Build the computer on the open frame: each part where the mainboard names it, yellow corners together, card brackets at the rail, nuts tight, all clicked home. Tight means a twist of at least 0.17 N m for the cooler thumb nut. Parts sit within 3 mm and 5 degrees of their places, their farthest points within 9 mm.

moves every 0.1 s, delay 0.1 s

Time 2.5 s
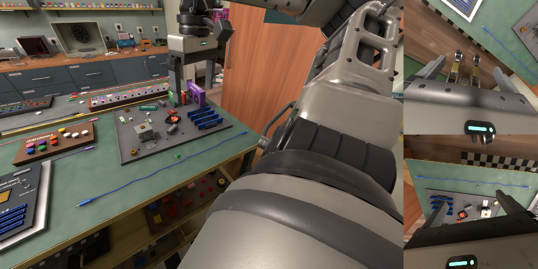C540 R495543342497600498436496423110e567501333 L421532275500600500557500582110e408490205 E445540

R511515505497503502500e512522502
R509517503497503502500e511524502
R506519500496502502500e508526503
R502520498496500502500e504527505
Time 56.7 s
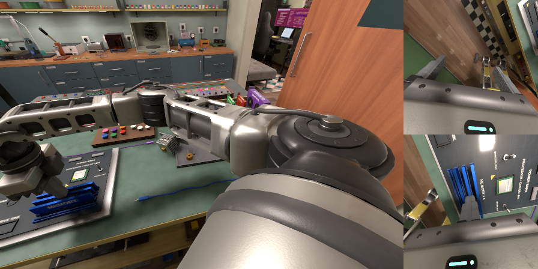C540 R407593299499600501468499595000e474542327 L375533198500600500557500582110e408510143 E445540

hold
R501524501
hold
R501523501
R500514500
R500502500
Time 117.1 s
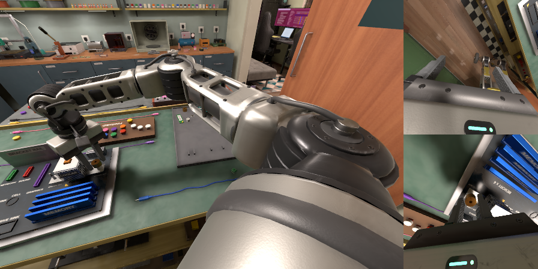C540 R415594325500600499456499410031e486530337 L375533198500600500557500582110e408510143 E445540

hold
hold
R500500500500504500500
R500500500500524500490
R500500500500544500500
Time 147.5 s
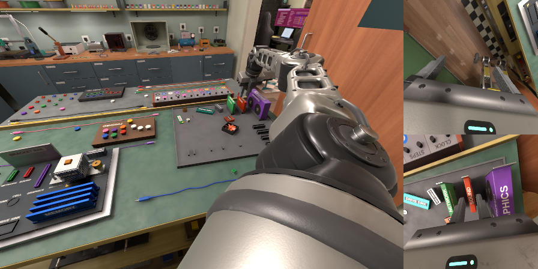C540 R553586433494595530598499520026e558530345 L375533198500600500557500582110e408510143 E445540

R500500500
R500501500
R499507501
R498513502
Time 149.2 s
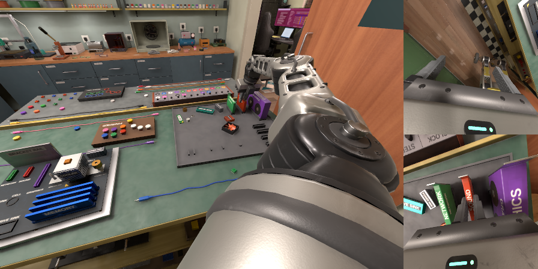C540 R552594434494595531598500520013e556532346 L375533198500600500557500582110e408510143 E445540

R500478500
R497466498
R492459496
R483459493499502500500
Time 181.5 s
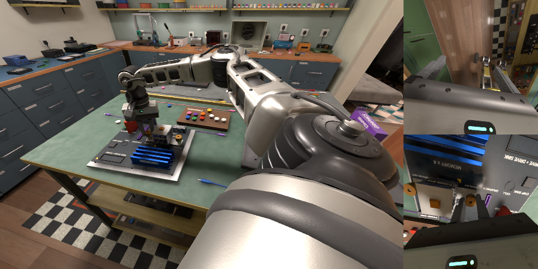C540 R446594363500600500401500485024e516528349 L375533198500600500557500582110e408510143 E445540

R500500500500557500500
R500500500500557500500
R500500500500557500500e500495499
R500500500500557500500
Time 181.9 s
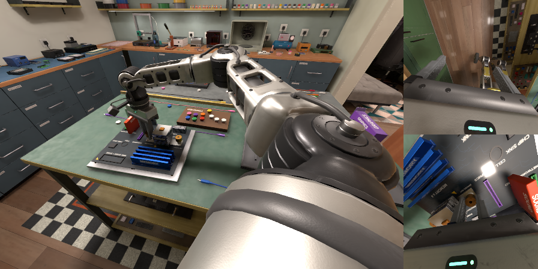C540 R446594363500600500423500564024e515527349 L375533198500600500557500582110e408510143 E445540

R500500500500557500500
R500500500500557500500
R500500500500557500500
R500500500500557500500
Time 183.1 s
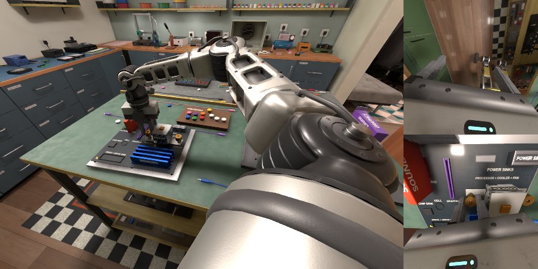C540 R446594363500600500600500494024e515523349 L375532198500600500557500582110e408510143 E445540

R500500501500557500500
R500500501500557500500
R500500501500557500500
R500499501500553500500
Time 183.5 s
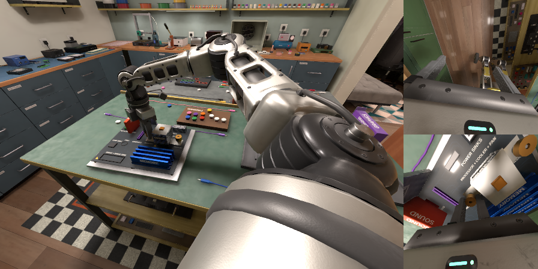C540 R446594363500600500562500422024e514522349 L375533198500600500557500582110e408510143 E445540

R500499501500533500500
R500499501500513500500
hold
hold
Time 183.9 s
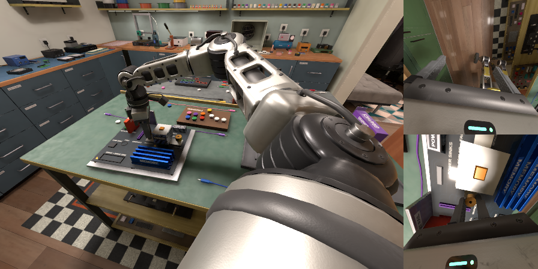C540 R446594363500600500526500403024e514521348 L375533198500600500557500582110e408510143 E445540

R500499501500499500510
R500499501500499500507
hold
hold
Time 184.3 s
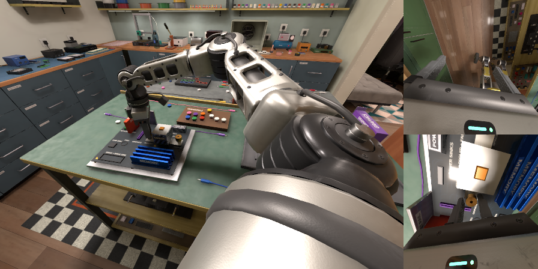C540 R446594363500600500526500403031e514521348 L375533198500600500557500582110e408510143 E445540

R500500499500496500500
R500500499500475500500
R500500500500453500500
R500500500500442500500e500500500
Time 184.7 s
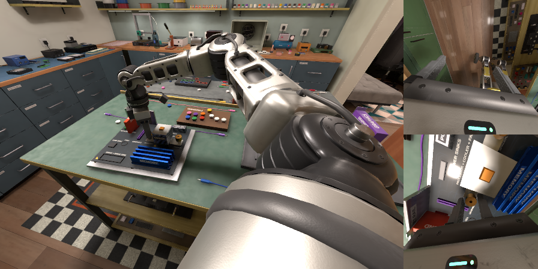C540 R446594363500600500549500413031e514521349 L375533198500600500557500582110e408510143 E445540

R500501500500440500500
R500500500500439500500
R501500500500439500500
R500500500500439500500
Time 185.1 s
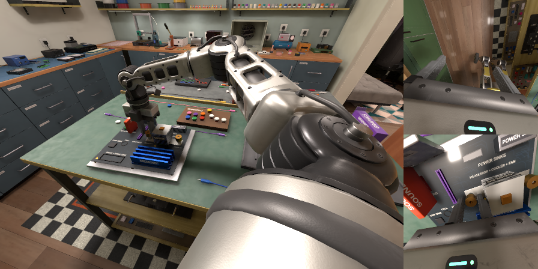C540 R446594363500600500598500482031e514522349 L375533198500600500557500582110e408510143 E445540

R500500500500439500500
R500500500500440500500
R500500500500440500500e500500500
R500500500500439500500
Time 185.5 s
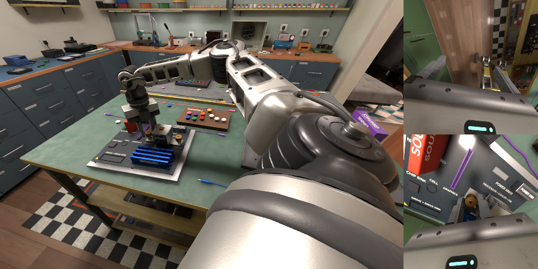C540 R446594363500600500576500565031e515524349 L375533198500600500557500582110e408510143 E445540

R499500500500439500500
R500501500500440500500
R500500501500440500500
R501500500500439500500
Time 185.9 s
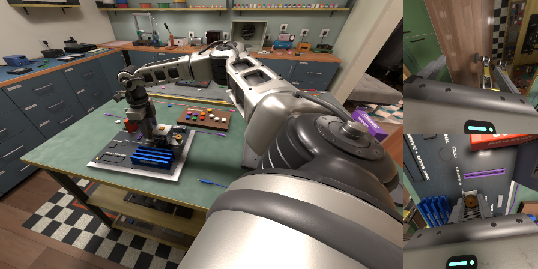C540 R446594363500600500496500600031e515525349 L375533198500600500557500582110e408510143 E445540

R500500500500439500500e500500500
R500500500500439500500
R499499500500439500500
R500500500500440500500
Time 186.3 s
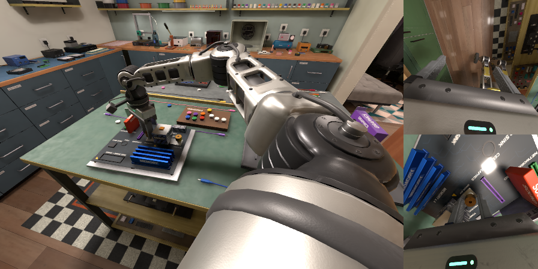C540 R446594363500600500420500559031e515526349 L375533198500600500557500582110e408510143 E445540

R500500500500440500500
R500500500500439500500e500499500
R500500500500439500500
R500500499500439500500
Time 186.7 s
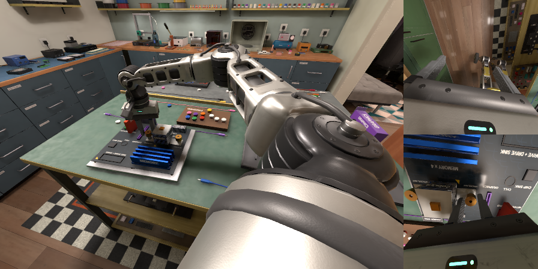C540 R446594363500600500403500475031e516527349 L375533198500600500557500582110e408510143 E445540

R500501500500444499500
R500501500500464499500
R500500500500486500486
hold
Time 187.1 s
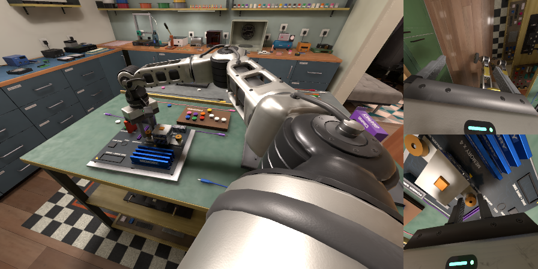C540 R446594363500600500439500421031e516528349 L375533198500600500557500582110e408510143 E445540

hold
hold
R500500500500504500500
R500500500500524500500
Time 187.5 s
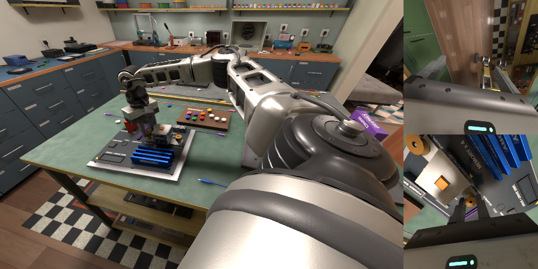C540 R446594363500600500439500421024e516528349 L375533198500600500557500582110e408510143 E445540

R500500500500545500490
R500500500500555500500e498497500
R500500500500557500500
R500500500500558500500
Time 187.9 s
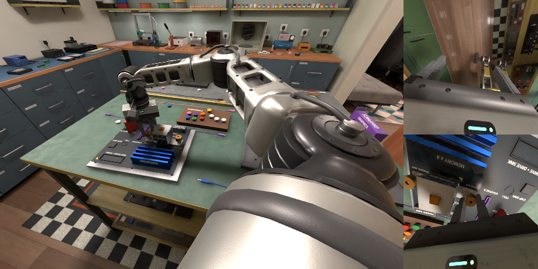C540 R446595363500600500403500474024e516528349 L375533198500600500557500582110e408510143 E445540

R500500500500558500500
R500500500500558500500e500495499
R500500500500558500500
R500500500500557500500
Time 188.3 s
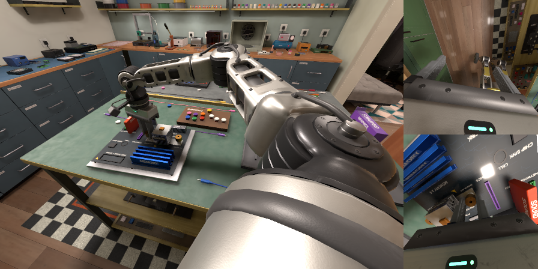C540 R446594363500600500417500556024e515526349 L375533198500600500557500582110e408510143 E445540

R500500500500557500500
R500500500500558500500
R500500500500558500500
R499500500500558500500e499494499
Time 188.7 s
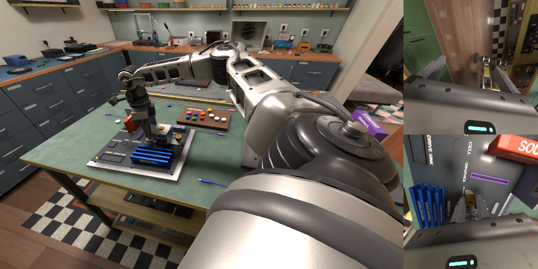C540 R446594363500600500487500599024e515525349 L375532198500600500557500582110e408510143 E445540

R499500500500557500500
R499500501500557500500
R500500501500558500500
R500500501500558500500
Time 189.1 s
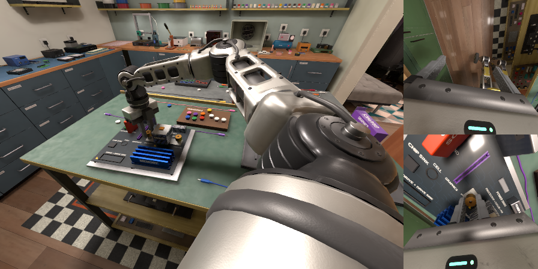C540 R446594363500600500565500576024e515524349 L375533198500600500557500582110e408510143 E445540

R500500501500558500500
R500500501500558500500
R500500501500557500500e499494499
R500500501500557500500
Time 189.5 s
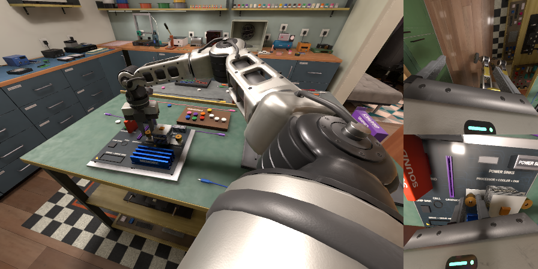C540 R446594363500600500600500501024e515524349 L375533198500600500557500582110e408510143 E445540

R500500501500558500500
R500500501500558500500
R500500501500558500500
R500500501500558500500
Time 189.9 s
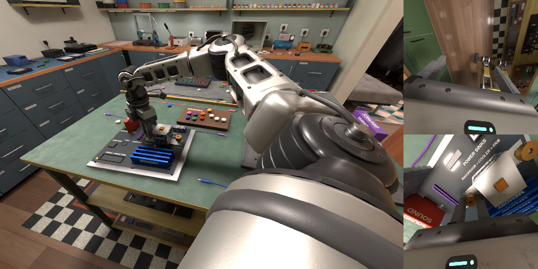C540 R446594363500600500567500426024e514522349 L375533198500600500557500582110e408510143 E445540

R500500501500554500500
R500500501500534500500
hold
R500500501500502500500
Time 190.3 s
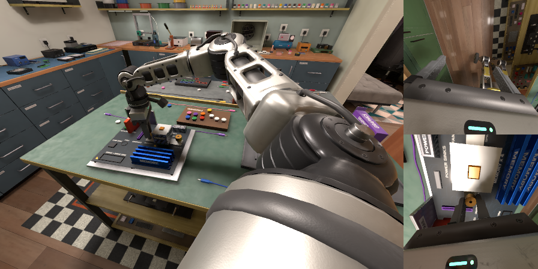C540 R446594363500600500511500401024e514521349 L375533198500600500557500582110e408510143 E445540

hold
hold
R500500501500499500510
R500500501500499500507
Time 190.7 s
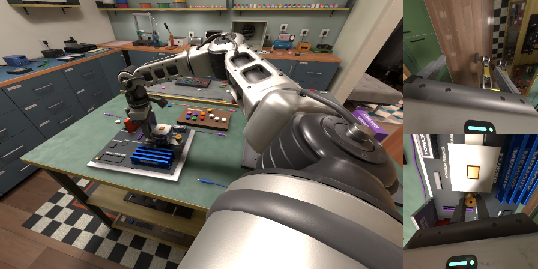C540 R446594363500600500511500401027e514521349 L375533198500600500557500582110e408510143 E445540

R500500500500495500500
R500500499500475500500e498499500
R500500499500453500500
R500499500500442500500
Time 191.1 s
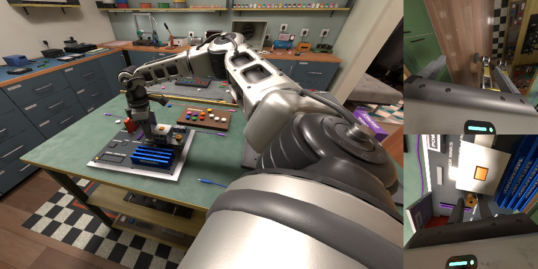C540 R446594363500600500535500406031e514521348 L375533198500600500557500582110e408510143 E445540

R501500500500440500500
R500500500500439500500
R500500500500439500500e499500500
R500500500500439500500
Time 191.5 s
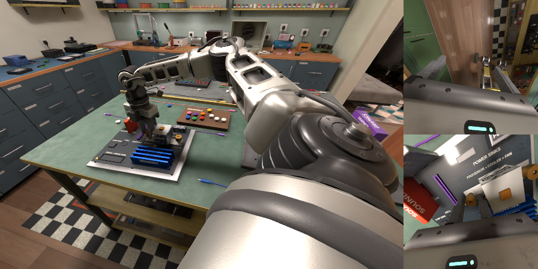C540 R446594363500600500595500468031e515523349 L375533198500600500557500582110e408510143 E445540

R500500500500439500500
R500501500500440500500
R500500501500440500500
R501500500500439500500
